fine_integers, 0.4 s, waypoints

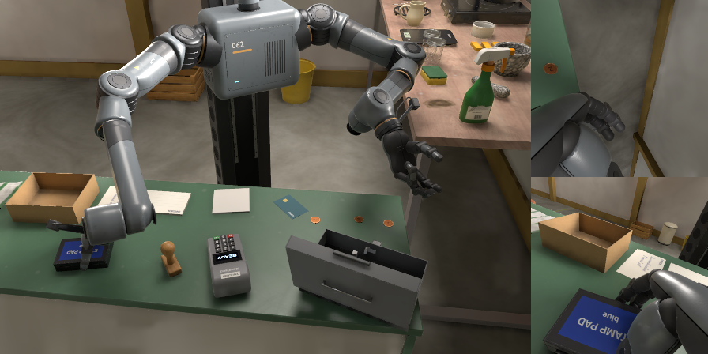R 482 -578 24, -13 -40 -91, -94 34 -1, 72, tips 17 2 124, 28 91 125, 6 89 124, -13 41 59. L 734 164 185, 99 7 14, -14 -1 99, 63, tips 17 -7 124, 27 -86 125, 6 -86 125, -13 -40 67. Camera 1315 -459 766, -75 29 -60, 38 92 -3
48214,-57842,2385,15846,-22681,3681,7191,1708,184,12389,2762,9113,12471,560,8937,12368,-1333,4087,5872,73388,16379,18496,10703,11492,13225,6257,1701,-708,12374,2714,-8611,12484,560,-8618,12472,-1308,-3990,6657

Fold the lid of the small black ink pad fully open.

48128,-57646,2119,15357,-21554,4082,5712,1812,3577,12099,2664,7438,12461,560,7479,12280,-1342,4247,5631,73416,16366,18525,10704,11489,13226,6271,1708,-717,12377,2693,-8633,12483,560,-8582,12466,-1329,-3989,6586
